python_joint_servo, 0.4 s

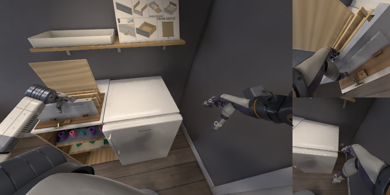R joints 65 54 -46 132 72 -80 64, 452 -115 252, -8 37 -92, 97 23 0, 96, tips 15 -12 123, 21 106 124, 4 106 125, -13 107 122, -28 104 102. L joints -38 52 54 115 35 -82 14, 317 665 112, -20 32 -93, -85 -53 0, 50, tips 15 -14 124, 21 -79 125, 4 -79 125, -12 -80 122, -27 -82 109. Torso joints 709. Base. Head 22 43. Camera 127 31 576, 68 27 -68, 37 -93 0
right.servo_j([1.126, 0.944, -0.805, 2.298, 1.257, -1.391, 1.111])
right.gripper.move(0.096)
right.move_thumb(0.015, -0.012, 0.123)
right.move_index(0.021, 0.106, 0.124)
right.move_middle(0.004, 0.106, 0.125)
right.move_ring(-0.013, 0.107, 0.122)
right.move_little(-0.028, 0.104, 0.102)
left.servo_j([-0.659, 0.914, 0.943, 2.002, 0.604, -1.423, 0.246])
left.gripper.move(0.050)
left.move_thumb(0.015, -0.014, 0.124)
left.move_index(0.021, -0.079, 0.125)
left.move_middle(0.004, -0.079, 0.125)
left.move_ring(-0.012, -0.080, 0.122)
left.move_little(-0.027, -0.082, 0.109)
torso.move(0.709)
base.move(0.000, 0.000, 0.000)
head.move(0.382, 0.749)

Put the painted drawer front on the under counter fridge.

left.servo_j([-0.659, 0.912, 0.942, 2.002, 0.603, -1.421, 0.246])
left.gripper.move(0.041)
left.move_thumb(0.015, -0.019, 0.124)
left.move_index(0.021, -0.074, 0.125)
left.move_middle(0.004, -0.074, 0.125)
left.move_ring(-0.012, -0.075, 0.122)
left.move_little(-0.027, -0.075, 0.109)
